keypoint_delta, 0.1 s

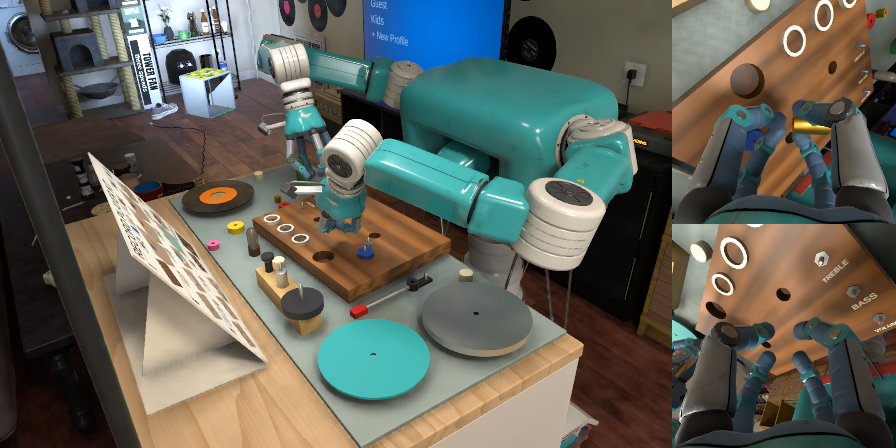R -67 444 1009, 18 93 -32, 87 0 49, 28, tips 0 -21 123, 21 0 123, 0 21 123, -21 0 123. L -29 474 847, -17 84 52, -72 -47 51, 13, tips 0 19 122, 7 0 117, 0 -7 117, -20 0 122. Base. Camera 584, -3 49 87, 100 6 0

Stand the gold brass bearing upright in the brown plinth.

R512505483513486470520486475t500500500i500500500m500500500r500500500 L524509511496496500480485519t500489494i497500498m500503498r517500492 B500500500
